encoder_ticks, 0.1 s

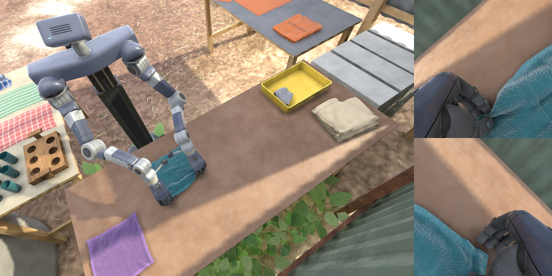R joints -4 56 -47 42 18 -55 34, 675 1 830, -1 0 -100, 99 12 -1, 45, tips 15 17 124, 21 77 125, 4 77 125, -13 77 122, -28 79 110. L joints 32 42 -57 68 17 -58 27, 634 210 814, 3 0 -100, -100 -7 -2, 0, tips 16 -42 122, 21 -57 125, 4 -56 124, -13 -52 122, -27 -54 109. Torso joints 597. Base. Camera 1148 82 1959, -50 22 -84, 52 85 -9
1997,2681,1510,2528,2251,1417,2432,45,15,17,124,21,77,125,4,77,125,-13,77,122,-28,79,110,2411,2521,1403,2823,2246,1387,2358,0,16,-42,122,21,-57,125,4,-56,124,-13,-52,122,-27,-54,109,597,0,0,2048

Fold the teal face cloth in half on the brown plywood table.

1990,2680,1508,2514,2238,1436,2448,48,15,15,124,21,79,125,4,79,125,-13,79,122,-28,81,110,2410,2520,1402,2818,2246,1387,2358,0,16,-49,120,20,-49,122,4,-55,124,-13,-52,122,-27,-54,109,596,0,0,2048
